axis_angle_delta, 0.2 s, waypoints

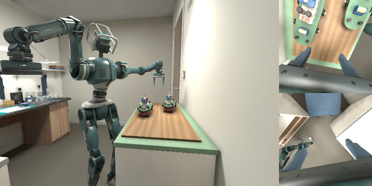R 355 -579 264, 0 0 -100, 0 -100 0, 110. L 343 466 244, 0 0 -100, -86 -50 0, 79. Base. Camera 995 -687 330, -61 78 -13, 79 62 0

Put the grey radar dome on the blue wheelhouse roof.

left position: -0.2 0.7 0.1; rotation: 0.98 0.21 -0.02 0.2
base: 0.0 0.0 0.0
